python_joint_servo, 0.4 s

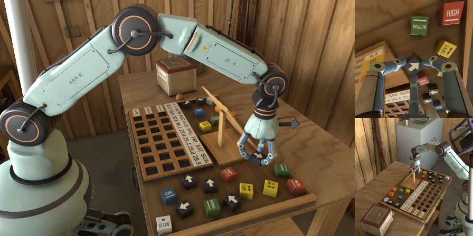R joints 15 40 70 3 60 123, 574 -154 79, 1 0 -100, -75 -66 -1, 40, tips 0 -27 146, 24 14 147, -24 14 147. Torso joints 211. Base. Camera 200 -645 586, 21 82 -53, 96 -27 -4
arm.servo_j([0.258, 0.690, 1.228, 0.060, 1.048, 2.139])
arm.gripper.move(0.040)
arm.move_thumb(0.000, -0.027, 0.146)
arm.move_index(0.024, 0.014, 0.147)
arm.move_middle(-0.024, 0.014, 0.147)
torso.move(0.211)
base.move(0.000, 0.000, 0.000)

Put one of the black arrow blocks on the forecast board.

arm.servo_j([0.340, 0.481, 1.557, 0.080, 0.935, 1.818])
arm.gripper.move(0.025)
arm.move_thumb(0.000, -0.024, 0.145)
arm.move_index(0.019, 0.011, 0.145)
arm.move_middle(-0.019, 0.011, 0.145)
